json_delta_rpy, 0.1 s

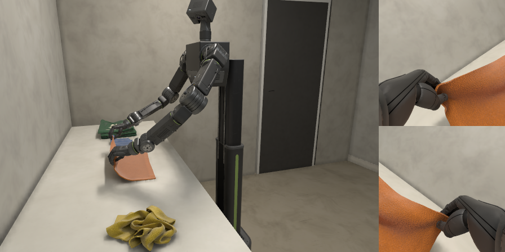R 579 -202 909, 42 27 -87, 88 12 46, 0, tips 12 39 102, 17 50 105, 4 50 105, -11 44 102, -24 45 92. L 579 203 911, 39 -34 -86, -88 13 -46, 0, tips 15 -40 102, 19 -51 106, 5 -47 105, -10 -42 102, -23 -44 92. Base. Camera 561 1439 1372, -27 -93 -24, -96 28 -2

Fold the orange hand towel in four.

{"right": {"position": {"x": 2.1, "y": 0.0, "z": -1.4}, "rotation": {"roll": 0.0, "pitch": 0.2, "yaw": 0.0}}, "left": {"position": {"x": 2.1, "y": 0.0, "z": -1.4}, "rotation": {"roll": 0.0, "pitch": 0.2, "yaw": 0.0}}, "base": {"forward": 19.8, "left": 0.0, "turn_left": 0.0}}
